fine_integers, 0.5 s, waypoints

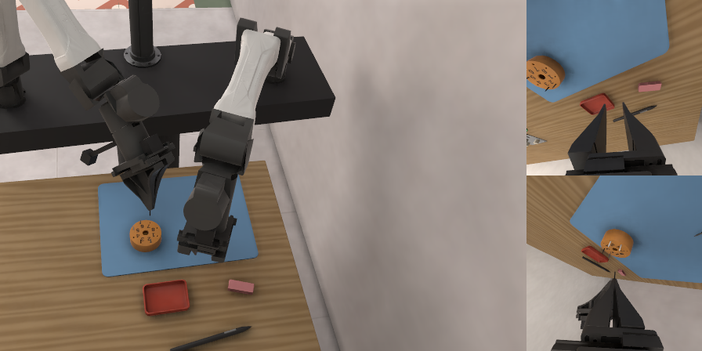R 420 -57 891, 71 33 -63, -58 77 -26, 0. L 529 27 876, 31 -18 -93, 44 90 -3, 28. Camera 1024 -131 1732, -58 28 -77, 28 95 14
41963,-5708,89145,-8447,20823,484,48,52921,2663,87574,6147,27199,-1607,2757

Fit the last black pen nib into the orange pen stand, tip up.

44435,-8663,87503,-6186,22943,1901,0,53256,3029,85535,6763,26752,-627,2752
